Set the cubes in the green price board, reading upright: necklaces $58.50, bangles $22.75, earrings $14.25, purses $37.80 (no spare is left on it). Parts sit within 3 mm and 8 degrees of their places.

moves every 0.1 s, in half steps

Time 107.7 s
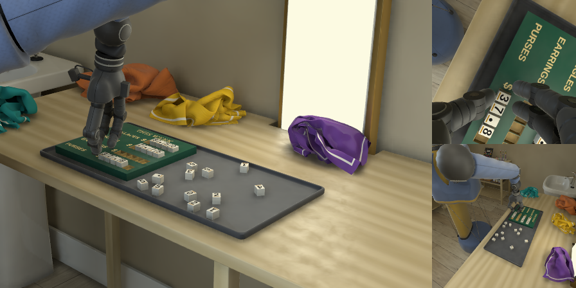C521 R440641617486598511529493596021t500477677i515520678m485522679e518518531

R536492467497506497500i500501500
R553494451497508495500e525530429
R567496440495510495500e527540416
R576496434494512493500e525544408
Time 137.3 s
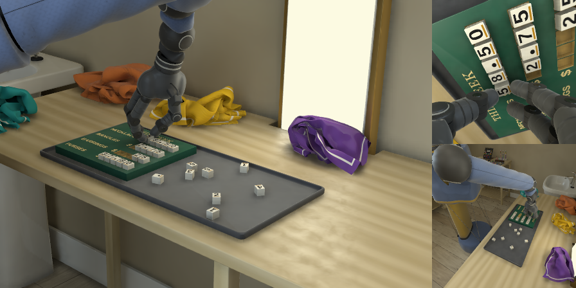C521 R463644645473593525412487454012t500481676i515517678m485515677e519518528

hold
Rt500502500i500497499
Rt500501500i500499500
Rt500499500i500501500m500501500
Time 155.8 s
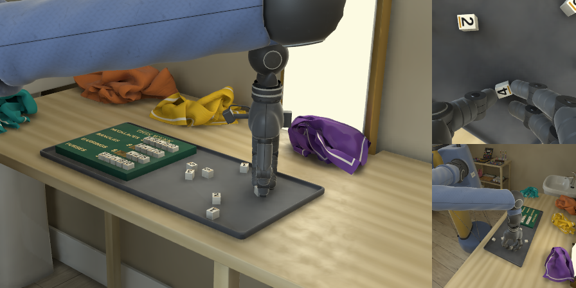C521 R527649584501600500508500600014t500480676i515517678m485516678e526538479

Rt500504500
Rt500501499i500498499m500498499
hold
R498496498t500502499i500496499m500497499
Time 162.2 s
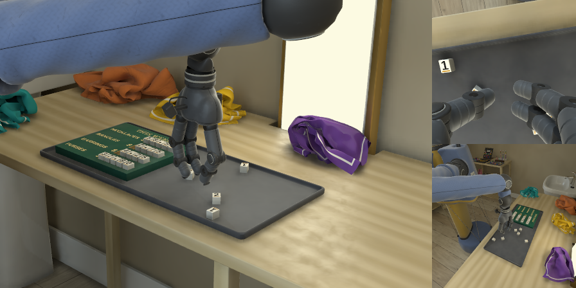C521 R494641581499600501439499579022t500476677i515522678m485521678e525535479

R520502477498520498500e506552472
R520502477500520498500e501536469
R520504477500520498500e497514470
R518504478498518498500e496500474
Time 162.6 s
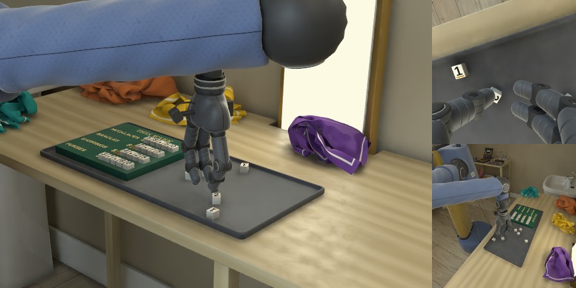C521 R499643576500600501452499588022t500476677i515522678m485521678e526543472

R518504478498518498500e495498477
R511502485500512498500e496500482
hold
R498498500500500500500
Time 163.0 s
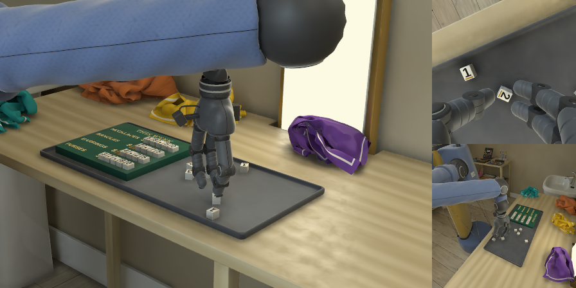C521 R502644573500600500460500592022t500476677i515522678m485521678e525542469

R496498501
Rt500498500i500502500m500502500
R498502500e498492500
R498510500t500499500m500502500e497484503
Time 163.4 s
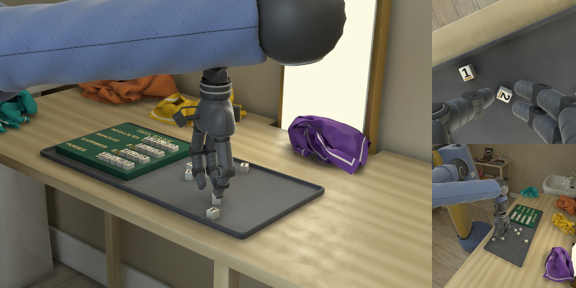C521 R502645573500600500460500592025t500475677i515523678m485523678e525541470

R498514500e497482505
R498516500e497482505
R498514500e497480505
R496510501e497480503
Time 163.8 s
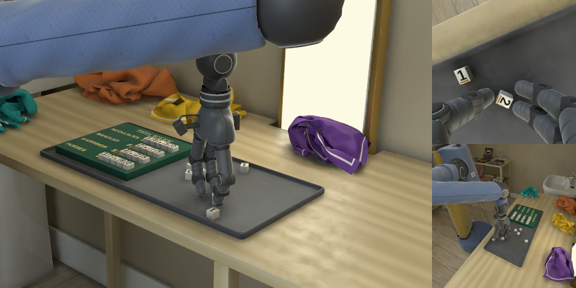C521 R502649573500600500460500592026t500475677i515524678m485523678e524536471

Re498488498
R498498498
hold
hold
Rt500504500i500497500m500496500
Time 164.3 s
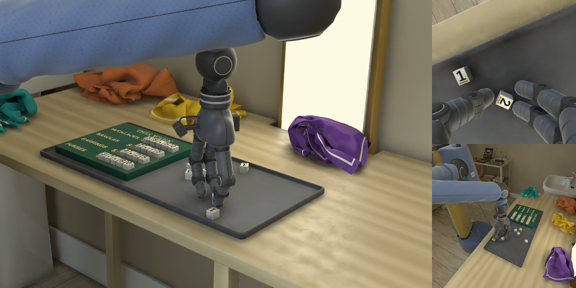C521 R502649573500600500460500592026t500475677i515524678m485523678e524534472

Rt500505500i500496500m500495500
Rt500505500i500496500m500495500
Rt500505500i500495500m500495500
Rt500504500i500496500m500495500
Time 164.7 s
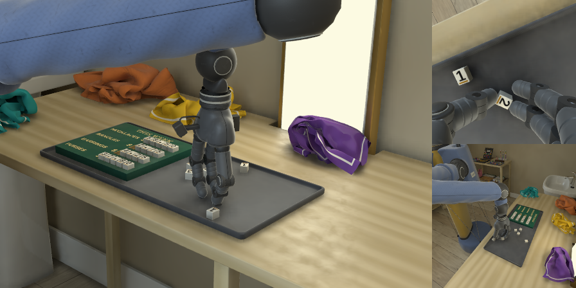C521 R502649573500600500460500592016t500480677i515519678m485518678e524534472

Rt500501500i500495500m500499500
Rt500503499i500500499m500498499
hold
Rt500504499i500500499m500496499
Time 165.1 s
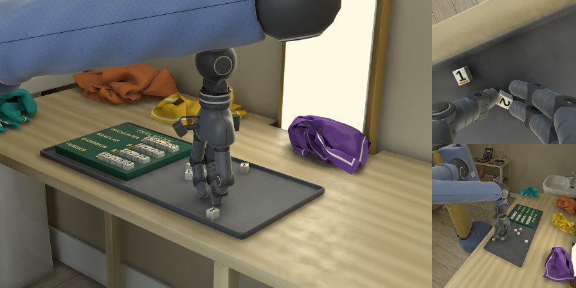C521 R502649573500600500460500592013t500482677i515517677m485518679e524534472

R498494500i500499500e498488498
R498488500e493472504
R498480498e490462500
R496472501500502500500e488456503
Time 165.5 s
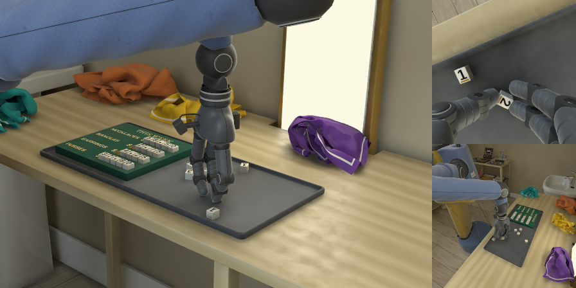C521 R502647573500600500460500592012t500482677i515516677m485518679e522529472

R487466513500506500500e486444520
R474466528500510500500e484434540
R464474543500514500500e490446556
R460484552500516502500e497466560
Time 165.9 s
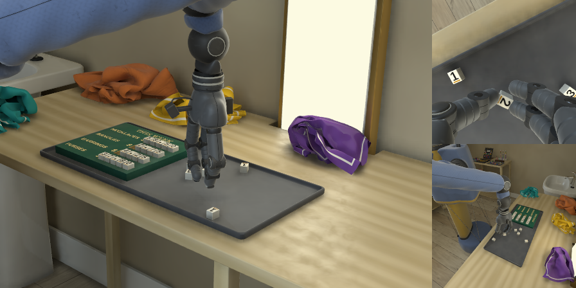C521 R497641579501600499466501594012t500482677i515516677m485518679e519514481

R457490555502518502500
R455492557502518500500
R452492560502520500500
R445494567502522502500
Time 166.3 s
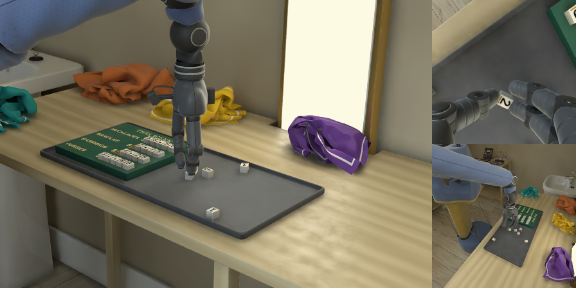C521 R488640591501600499480501598012t500482677i515516677m485518679e517506499

R437494577502524502500
R433496587502528502500
R430496591502530502500
R430496589502530502500
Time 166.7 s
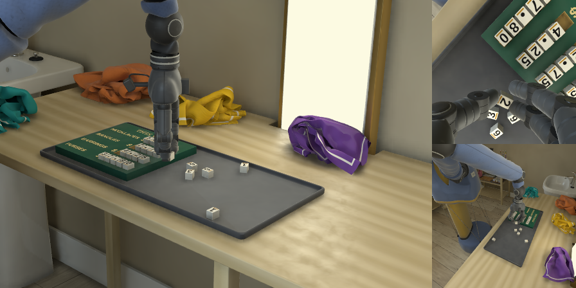C521 R476640607500600499497501600012t500482677i515516677m485518679e511498524

R429496587502528502500
R433498585502528502500e472502596
R441500577502526502500e481516582
R451502564502520502500e484516565
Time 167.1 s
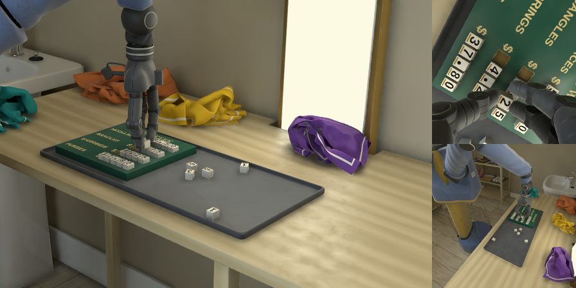C521 R459641628500600499520501598012t500482677i515516677m485518679e503496546

R463500545502514500500e486510548
R476498530504510499500e492508528
hold
R496498501
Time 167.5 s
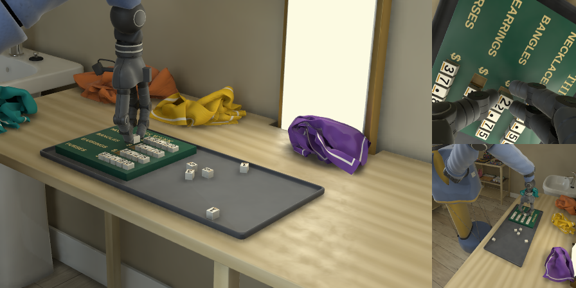C521 R454642635500600500528500596012t500482677i515516677m485518679e500497554

hold
hold
R498502498
R498506498498500500500
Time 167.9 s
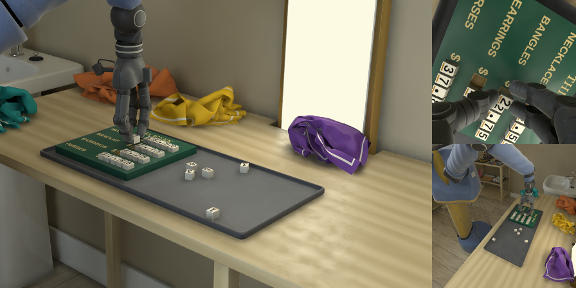C521 R454642635500600500527500596012t500482677i515516677m485518679e500497554

R498510498
R498510500
R500508498
R500506498
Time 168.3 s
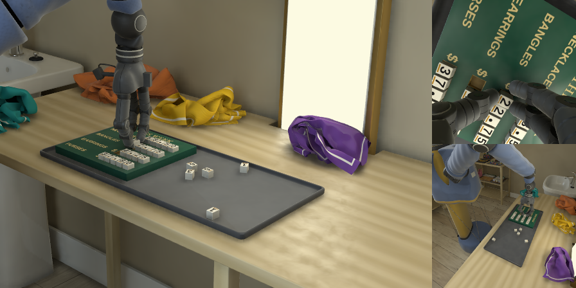C521 R454645635500600499527501596012t500482677i515516677m485518679e500499555

R498502498
hold
hold
R498498498t500501499m500497499
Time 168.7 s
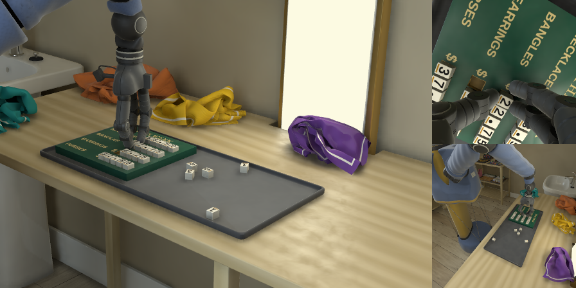C521 R454645635500600499527501596012t500482677i515516677m485518679e500499556

Rt500501500m500499500
Rt500498500i500502500m500502500
Rt500497500i500503500m500503500
Rt500496500i500505500m500504500
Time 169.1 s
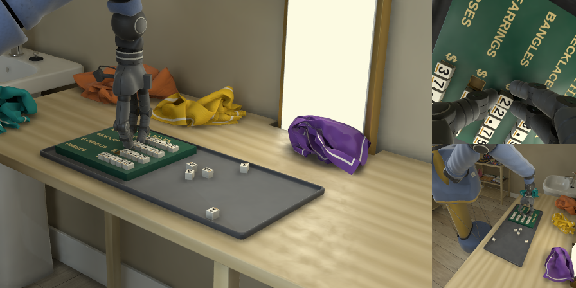C521 R454645635500600500527501596015t500481677i515517677m485520679e500499556

Rt500496500i500502500
Ri500502501
Ri500501501m500500499
R498494498i500502501m500499499
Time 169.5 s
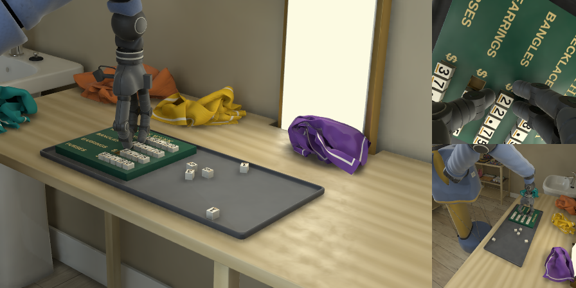C521 R454645635500600499527501596022t500477677i515520678m485522679e500499556

R498490498
R498482498
R498474498
R507474496
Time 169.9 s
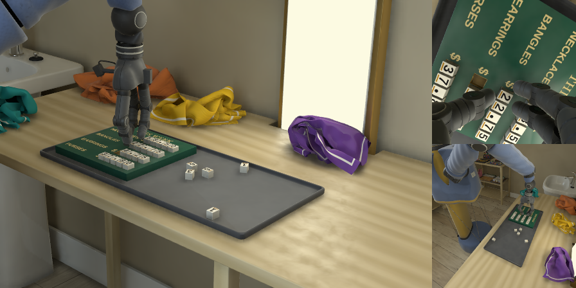C521 R454642635500600500527500596022t500477677i515521678m485522678e500498554

R526480490500504498500
R551486480501508496500
R576490471501510494500
R593494465500514492500
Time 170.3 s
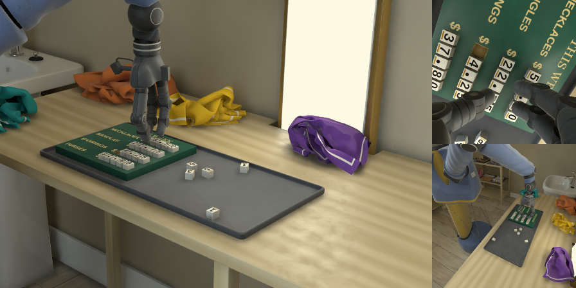C521 R465640631502600500532499595022t500477677i515521678m485522678e504497546

R602496461500516490500
R606496460500514490500
R608496460500514490500
R610498459497516488500
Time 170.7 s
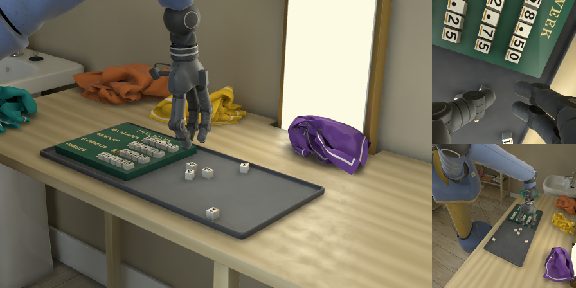C521 R492639622509600500544497590022t500477677i515521678m485522678e510500532

R610500459497516488500e523522456
R602506463497514488500
R591512466498512490500
R572512474498510492500
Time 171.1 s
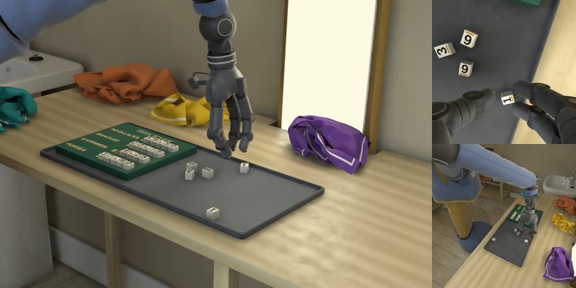C521 R513642615514599497552495585022t500477677i515521678m485522678e514504523

R553510480498508492500
R532506487499506494500
hold
hold
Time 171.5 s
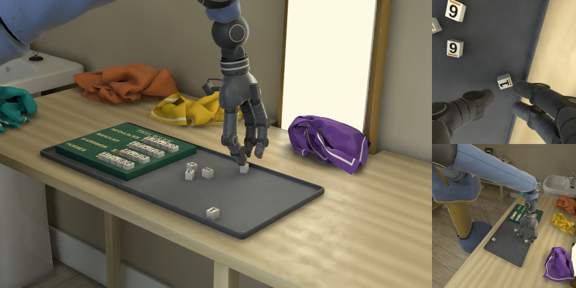C521 R519643612516599496555494583022t500477677i515521678m485522678e515505521

R498496498
hold
R498500498
R498506498502500500500
R498514498
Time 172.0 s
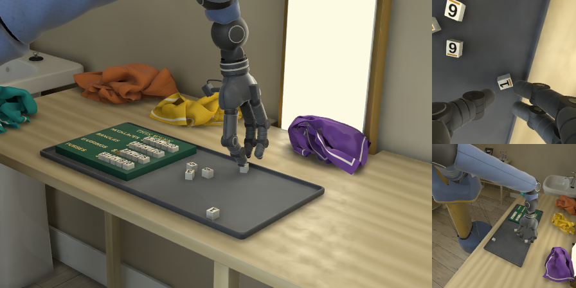C521 R519644612517598496555494583022t500477677i515521678m485522678e515506521

R498518498
R498516498
R498510498
R498504498
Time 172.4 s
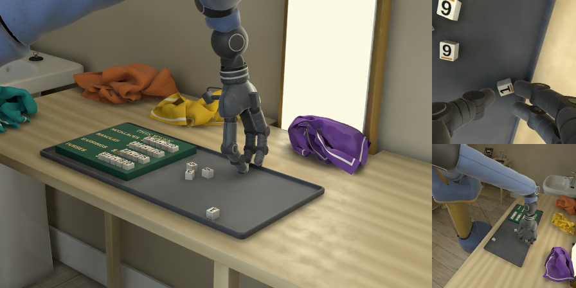C521 R519648612517599496555494583022t500477677i515521678m485522678e516508522

hold
hold
hold
Rt500506500i500495500m500495500
hold
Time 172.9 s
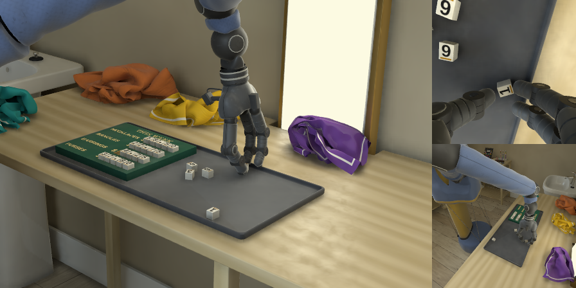C521 R519649612517599496555494583021t500478677i515521678m485521678e516508522

Rt500506500i500495500m500495500
Rt500502499i500499499m500499499
Rt500503498i500498499m500499499
Rt500504499i500496499m500498500
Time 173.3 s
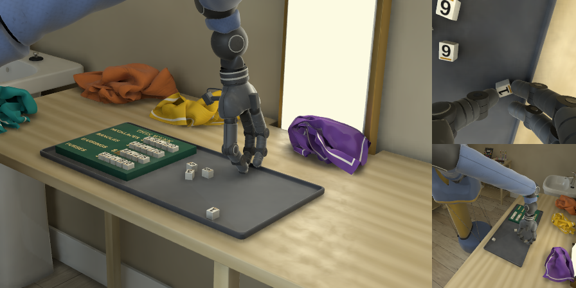C521 R519649612517599496555494583013t500482677i515518678m485517678e516508522

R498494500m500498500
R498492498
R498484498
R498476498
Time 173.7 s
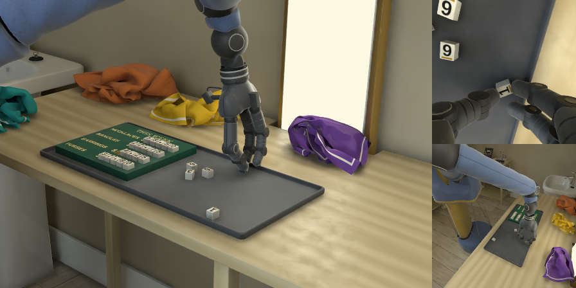C521 R519647612517599497555494583011t500483677i515519679m485515678e516507522

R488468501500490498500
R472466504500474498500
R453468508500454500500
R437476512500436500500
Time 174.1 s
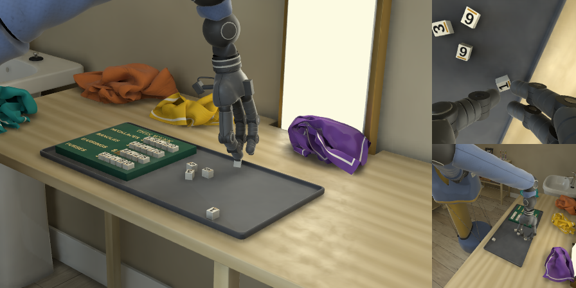C521 R514641614518598500538493592009t500484677i515516678m485515678e514503519

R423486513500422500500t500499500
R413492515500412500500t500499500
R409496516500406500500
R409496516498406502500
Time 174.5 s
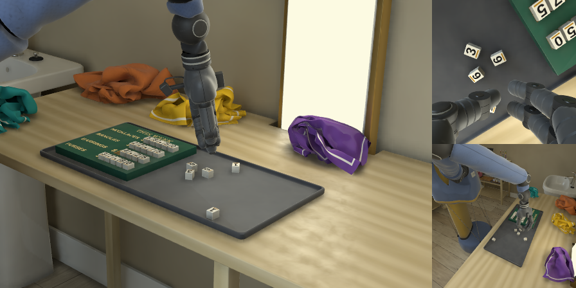C521 R497640617515598510475494597008t500484677i515515678m485515678e512499519

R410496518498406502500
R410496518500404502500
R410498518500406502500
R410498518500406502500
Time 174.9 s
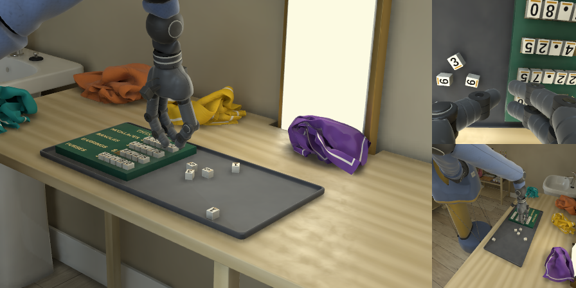C521 R477640621505598517418494557008t500484677i515515678m485515678e510497522

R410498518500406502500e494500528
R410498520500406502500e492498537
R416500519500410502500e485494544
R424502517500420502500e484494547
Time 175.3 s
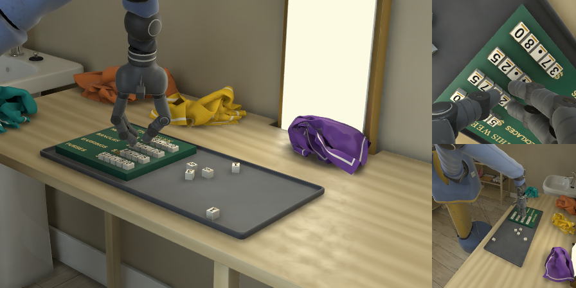C521 R458640625493599515401494491008t500484677i515515678m485515678e506494531

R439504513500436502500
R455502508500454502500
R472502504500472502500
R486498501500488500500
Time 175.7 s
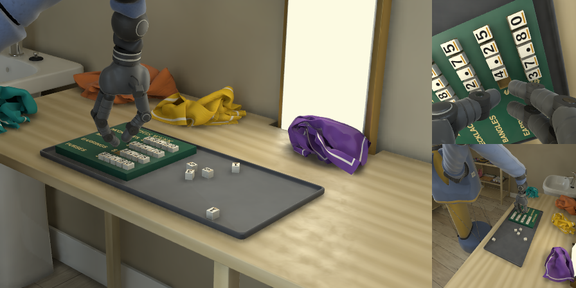C521 R448641627487598512411494456008t500484677i515515678m485515678e503492539

hold
hold
hold
R513494495500516500500t500493500i500507500m500506500
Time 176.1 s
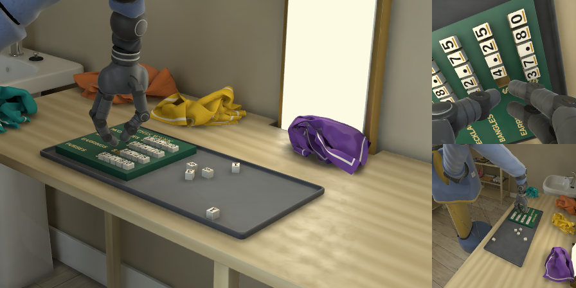C521 R448641627487599512411494456008t500484677i515515678m485515678e502492540

R531492491500534498500
R548492485498552498500
R562492482495568497500
R572496482493580497500
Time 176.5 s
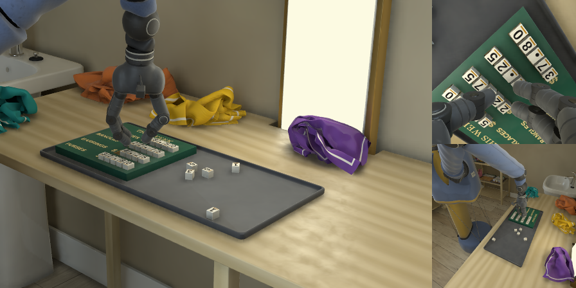C521 R460640625494599513400494498021t500477677i515521678m485521678e505493533

R576496483493588497500
R580496480493590497500
R582496480493588497500
R582498480494588499500
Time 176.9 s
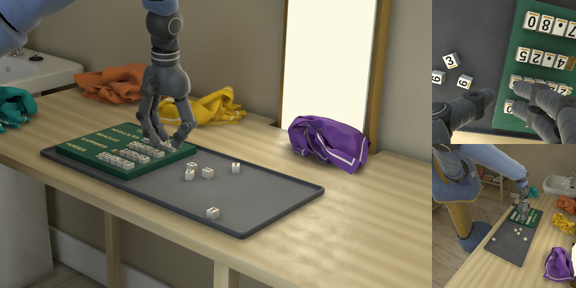C521 R478640621502600510421496561021t500477677i515521678m485521678e509495526

R582498480494590501500
R582496482494590501500
R582496482495590503500
R582500480495590503500
